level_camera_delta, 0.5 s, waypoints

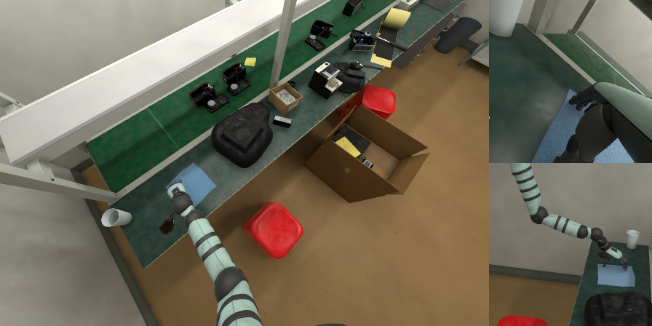R -338 859 147, -2 100 2, -73 -3 69, 96, tips 15 -14 122, 26 105 124, 5 105 125, -16 106 122, -40 102 103. Base. Camera 1622, 0 93 36, 100 0 0

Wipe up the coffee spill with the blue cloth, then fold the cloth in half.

R489505452499506499500t500503501m500503500 B500500500
